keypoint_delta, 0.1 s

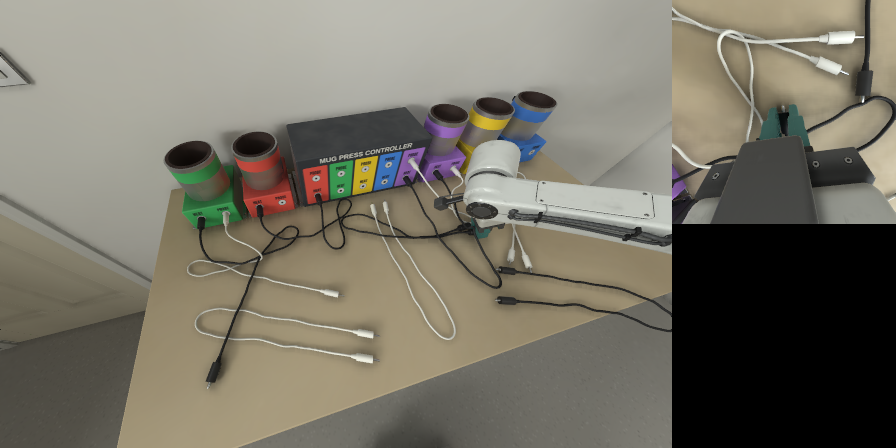R 369 478 323, 38 92 1, 2 0 -100, 16. Base. Head -14 54. Camera 496, 0 81 58, 100 0 0

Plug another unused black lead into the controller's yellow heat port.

R511500500500501485500501515 B500500500 E499500
